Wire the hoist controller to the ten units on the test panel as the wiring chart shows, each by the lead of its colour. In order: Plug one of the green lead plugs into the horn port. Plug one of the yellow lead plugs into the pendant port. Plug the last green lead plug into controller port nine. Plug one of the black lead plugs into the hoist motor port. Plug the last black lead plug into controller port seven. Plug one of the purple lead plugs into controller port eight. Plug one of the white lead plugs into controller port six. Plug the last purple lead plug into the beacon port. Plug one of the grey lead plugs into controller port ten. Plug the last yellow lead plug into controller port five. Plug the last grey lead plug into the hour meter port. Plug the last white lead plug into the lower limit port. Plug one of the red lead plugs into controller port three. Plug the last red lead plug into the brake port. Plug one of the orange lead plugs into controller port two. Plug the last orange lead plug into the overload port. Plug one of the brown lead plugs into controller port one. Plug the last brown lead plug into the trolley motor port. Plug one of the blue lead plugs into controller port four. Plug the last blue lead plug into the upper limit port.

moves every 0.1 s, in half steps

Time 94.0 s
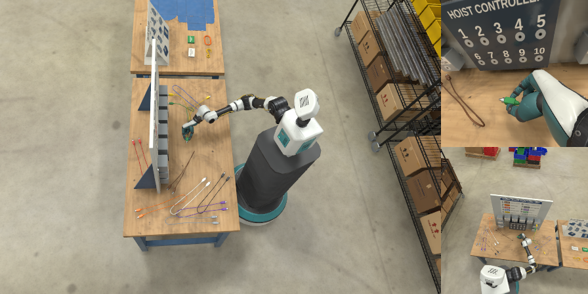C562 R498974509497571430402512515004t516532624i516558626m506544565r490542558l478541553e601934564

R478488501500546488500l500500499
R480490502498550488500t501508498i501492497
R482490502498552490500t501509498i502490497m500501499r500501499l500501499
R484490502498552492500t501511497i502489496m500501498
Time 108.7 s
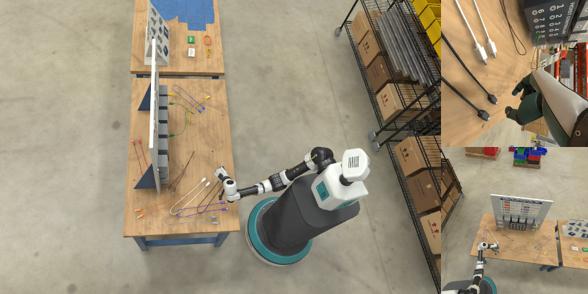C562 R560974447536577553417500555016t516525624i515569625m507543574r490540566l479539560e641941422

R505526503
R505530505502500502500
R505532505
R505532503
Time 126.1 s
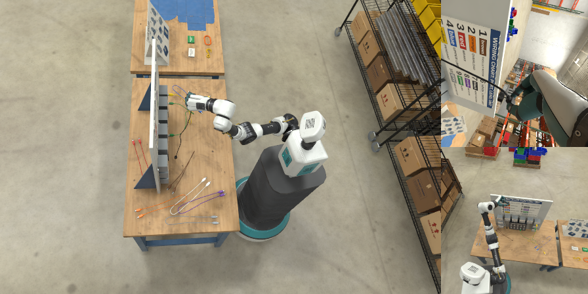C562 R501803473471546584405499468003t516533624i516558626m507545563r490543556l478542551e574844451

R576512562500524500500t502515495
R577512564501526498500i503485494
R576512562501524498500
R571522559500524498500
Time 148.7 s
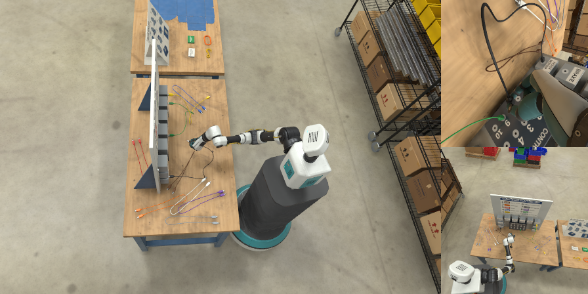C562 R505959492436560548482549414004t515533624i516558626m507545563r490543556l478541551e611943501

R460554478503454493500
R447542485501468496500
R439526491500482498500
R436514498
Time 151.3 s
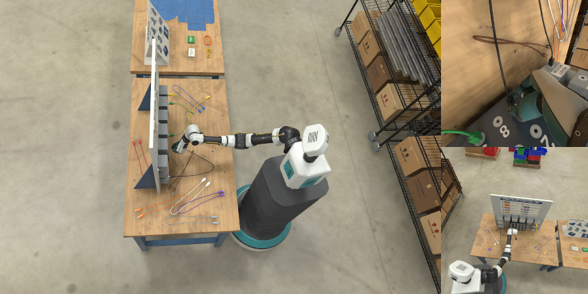C562 R478970488429564530510550414004t515533624i516558626m507545563r490543556l478541551e585931485

R496496499
R498496498
hold
R500494500
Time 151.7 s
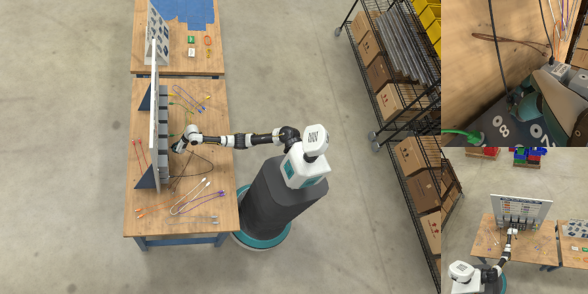C562 R477970488429564529510550414004t515533624i516558626m507545563r490543556l478541551e584930484

hold
Rt502518494i503482493r500500501
R496494501t504528488i506472486m500499501l500500501
R490494502t505534484i507467482
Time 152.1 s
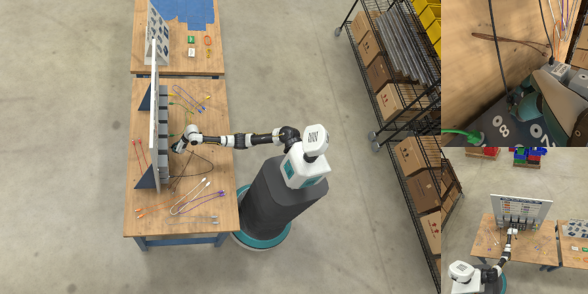C562 R477970488429564529510550414003t516534624i516558625m507545563r490543556l478541551e584930484

R486492503i507466481
R484490504m500501499r500500499l501500499
R483490506t504534484
R481490506
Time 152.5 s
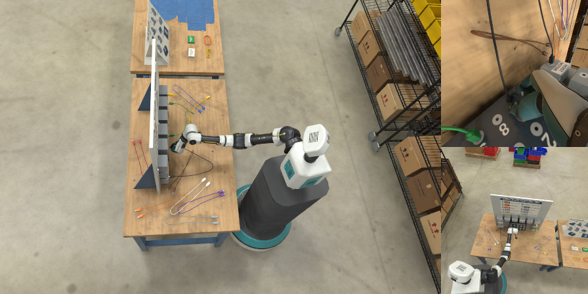C562 R476970488430565529511550414002t516535624i517558625m507545563r490543556l478541551e582927483

R479490507
R479490505
R479490505
hold
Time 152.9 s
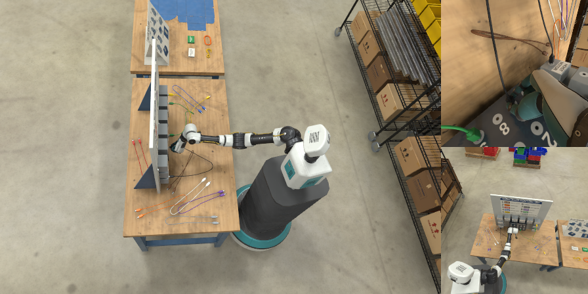C562 R475970488430565529511550414002t517535624i517558626m507545563r490543556l478541551e581926483

R486492503
R494494501
R500494500
R504494499
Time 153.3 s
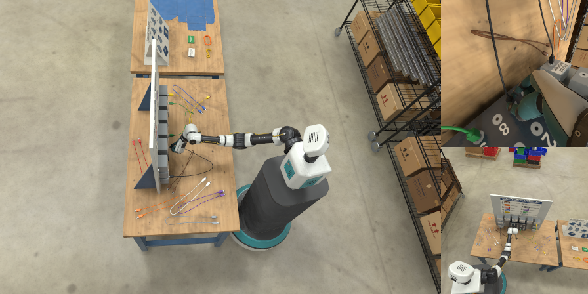C562 R476970488429565529510550414002t516535624i517558626m507545563r490543556l478541551e582928483

R504494499
hold
hold
R502494498
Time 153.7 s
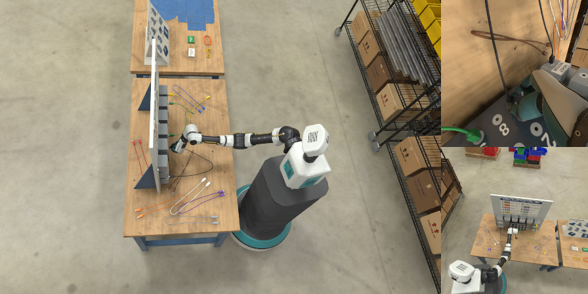C562 R476970488429564529510550414002t516535624i516558626m507545563r490543556l478541551e583929484

R499496496
R498494498
R494494499
R490494500
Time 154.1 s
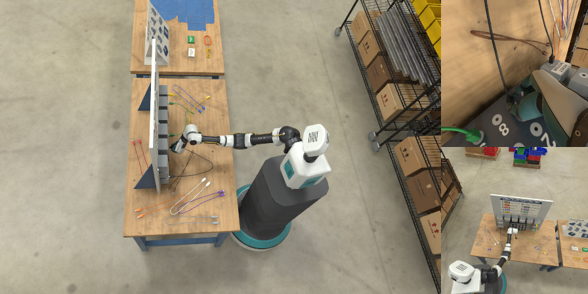C562 R476970488429564530510550414002t516535624i516558625m507545563r490543556l478541551e583928483

R486492501
R484492504
R480492504
R479492505
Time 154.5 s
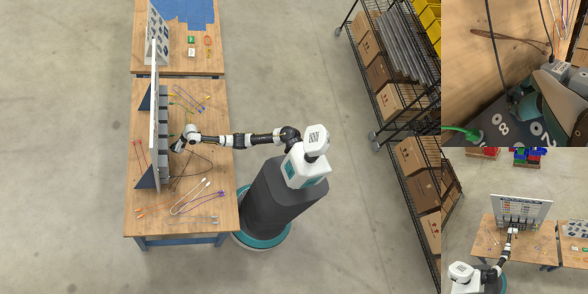C562 R475970488430565529510550414002t517535624i517558626m507545563r490543556l478541551e581927482

R480492504
hold
R484490504
R490492502
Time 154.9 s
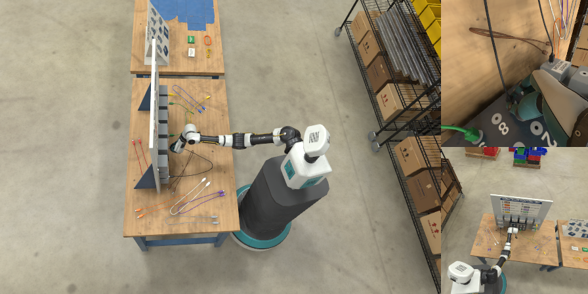C562 R474970488430565529511550414002t517535624i517558626m507545563r490543556l478541551e580926482

R498494500
R506496499
R510496498
R510496498
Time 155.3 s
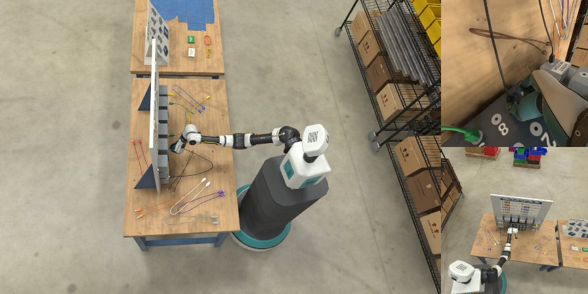C562 R475970488429564529510550414002t516535624i516558626m507545563r490543556l478541551e583928483

hold
hold
Rt503526489i505473487
Rt501509497i501490497
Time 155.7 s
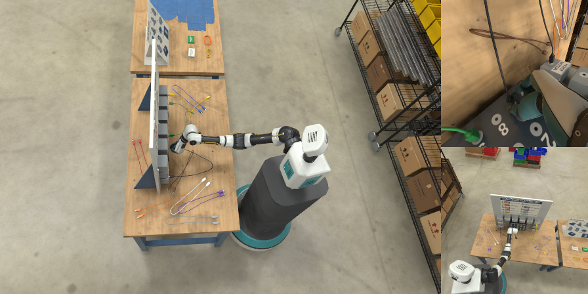C562 R475970488429564530509550414002t515535624i516558626m507545563r490543556l478541551e583929483

Rt500499500i500501500
Rt500497500i500503500
Rt501496500i500504500
Rt501491500i500509499m500498503r500498504l500500503
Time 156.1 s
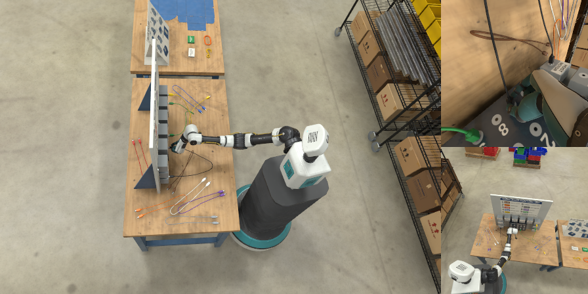C562 R476970488429564530510550414007t515531624i516562626m507545563r490543556l478541551e583929484

Rt500493500i499508499m500499504r500499504l500499503
Rt499496500i499505500m500500506r500498507l501498506
Rm500500506l500499504
Ri500499500m499501504r500500503l500500503
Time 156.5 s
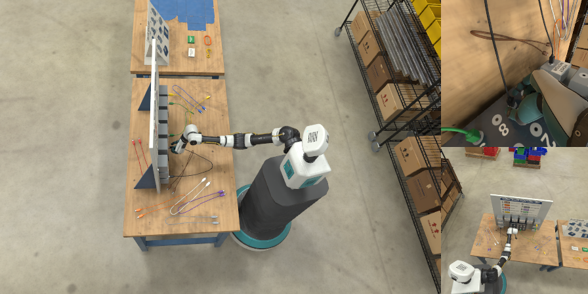C562 R476970488429564530510550414017t515525624i515569626m507544570r490540563l478540557e583929483

Rm499500502r500500502l500500502
Rm500500502r500500502
Rm500500502
R505494497m500500502r500500501l500500501
R519486494m500500502r500500501
R535478490
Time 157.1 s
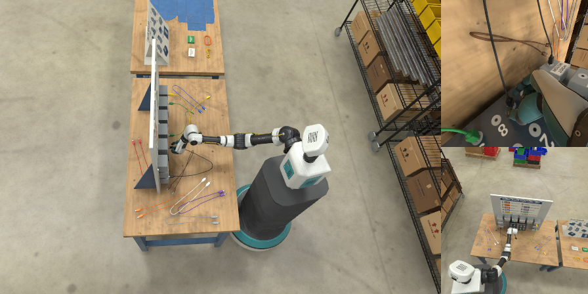C562 R477969487429564530510550414017t515525624i515568625m506544573r490540566l478540559e585930484

R547476491l501499501
R552476493m500500501
R556478492
R559480491500502498500
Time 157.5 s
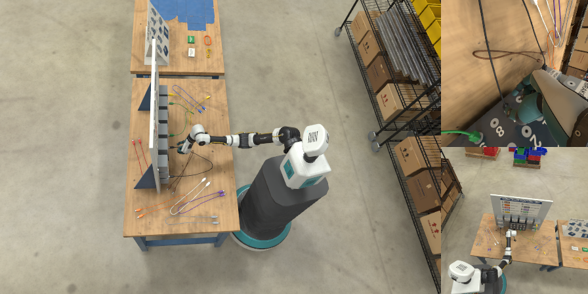C562 R487965486429564530509550414017t515525624i515568625m506544574r490540566l479539560e593937489

R565486477494504491500
R563490459488508482500
R552498439481514469500
R540506423475518461500
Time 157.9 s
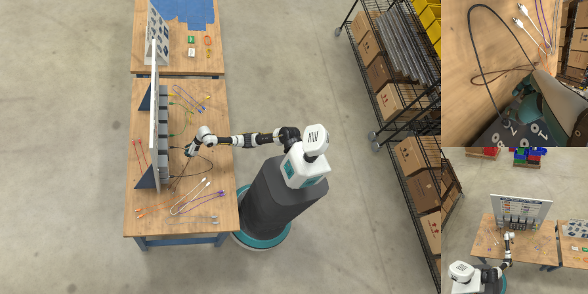C562 R500964478439574528510542410017t515525624i515568625m506544574r490540566l479539560e599940490

R536508414471520455500
R538510412473520455500
R538508414476520456500
R540506413477520454500
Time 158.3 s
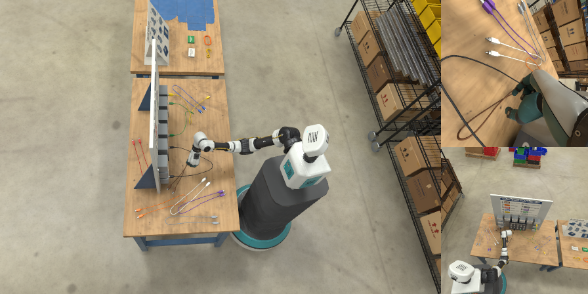C562 R508968460469593519506521403017t515525624i515568625m506544574r490540566l479539560e593939479

R540504413479520453500
R540504411479518453500
R541506411479518453500
R541506411481518453500
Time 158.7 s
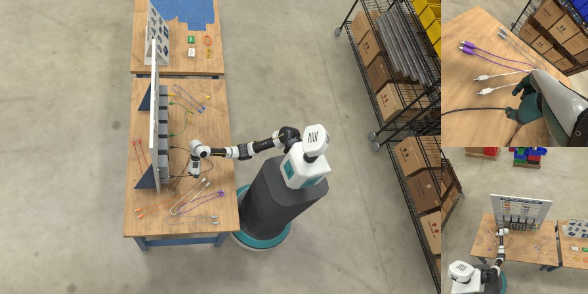C562 R518970441505600506497506400017t515525624i515568625m506544574r490540566l479539560e590937469

R541506411483520453500
R541504411486518454500
R537502420486516458500
R535502427487514462500
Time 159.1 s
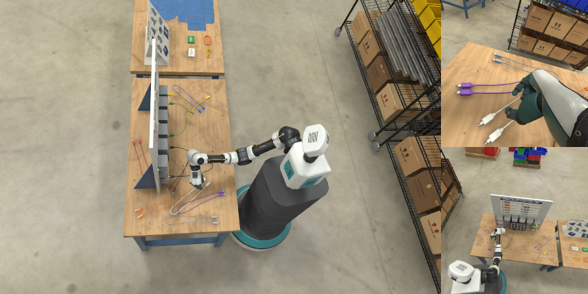C562 R527971422537593492485498401017t515525624i515568625m506544574r490540566l479539560e588936460

R531502438491512467500
R525500449492510473500
R514498470495506485500
hold
